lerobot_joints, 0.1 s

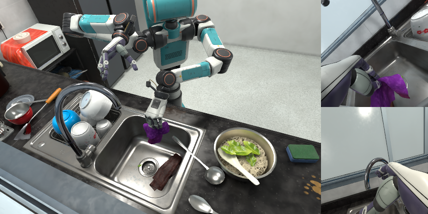R joints 14 118 26 128 60 -78 139, 513 -362 553, 83 10 -55, 26 -94 22, 93, tips 15 -10 122, 21 103 119, 4 105 123, -13 105 119, -28 101 98. L joints 94 -7 -81 78 54 -62 42, 545 -291 246, 10 -11 -99, -67 73 -15, 0, tips 16 -38 122, 22 -53 121, 7 -53 124, -12 -47 120, -28 -50 106. Torso joints 257. Camera 1126 -391 957, -68 17 -71, 34 94 -10
{"right_j1.pos": 14.2, "right_j2.pos": 117.6, "right_j3.pos": 26.0, "right_j4.pos": 128.3, "right_j5.pos": 60.2, "right_j6.pos": -78.3, "right_j7.pos": 139.1, "right_grip.pos": 100, "right_thumb_x.pos": 14.8, "right_thumb_y.pos": -9.7, "right_thumb_z.pos": 122.0, "right_index_x.pos": 21.3, "right_index_y.pos": 103.4, "right_index_z.pos": 119.1, "right_middle_x.pos": 3.9, "right_middle_y.pos": 105.1, "right_middle_z.pos": 122.9, "right_ring_x.pos": -12.6, "right_ring_y.pos": 105.4, "right_ring_z.pos": 119.5, "right_little_x.pos": -28.4, "right_little_y.pos": 101.5, "right_little_z.pos": 98.4, "left_j1.pos": 93.5, "left_j2.pos": -6.7, "left_j3.pos": -80.9, "left_j4.pos": 78.4, "left_j5.pos": 53.7, "left_j6.pos": -62.4, "left_j7.pos": 41.9, "left_grip.pos": 1, "left_thumb_x.pos": 16.4, "left_thumb_y.pos": -37.6, "left_thumb_z.pos": 122.4, "left_index_x.pos": 21.6, "left_index_y.pos": -53.1, "left_index_z.pos": 120.6, "left_middle_x.pos": 6.5, "left_middle_y.pos": -53.0, "left_middle_z.pos": 123.7, "left_ring_x.pos": -12.3, "left_ring_y.pos": -47.5, "left_ring_z.pos": 119.9, "left_little_x.pos": -27.9, "left_little_y.pos": -49.7, "left_little_z.pos": 106.0, "t1.pos": 257.0}

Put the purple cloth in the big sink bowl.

{"right_j1.pos": 14.3, "right_j2.pos": 117.7, "right_j3.pos": 26.1, "right_j4.pos": 128.2, "right_j5.pos": 60.4, "right_j6.pos": -78.3, "right_j7.pos": 139.0, "right_grip.pos": 100, "right_thumb_x.pos": 14.8, "right_thumb_y.pos": -9.7, "right_thumb_z.pos": 122.0, "right_index_x.pos": 21.3, "right_index_y.pos": 103.4, "right_index_z.pos": 119.1, "right_middle_x.pos": 3.9, "right_middle_y.pos": 105.1, "right_middle_z.pos": 122.9, "right_ring_x.pos": -12.6, "right_ring_y.pos": 105.3, "right_ring_z.pos": 119.5, "right_little_x.pos": -28.4, "right_little_y.pos": 101.5, "right_little_z.pos": 98.4, "left_j1.pos": 91.9, "left_j2.pos": -10.5, "left_j3.pos": -83.7, "left_j4.pos": 69.6, "left_j5.pos": 56.9, "left_j6.pos": -61.1, "left_j7.pos": 37.6, "left_grip.pos": 0, "left_thumb_x.pos": 21.4, "left_thumb_y.pos": -78.7, "left_thumb_z.pos": 96.3, "left_index_x.pos": 18.5, "left_index_y.pos": -29.3, "left_index_z.pos": 108.7, "left_middle_x.pos": 5.5, "left_middle_y.pos": -37.0, "left_middle_z.pos": 115.6, "left_ring_x.pos": -12.3, "left_ring_y.pos": -47.3, "left_ring_z.pos": 119.8, "left_little_x.pos": -28.0, "left_little_y.pos": -49.4, "left_little_z.pos": 105.9, "t1.pos": 255.9}
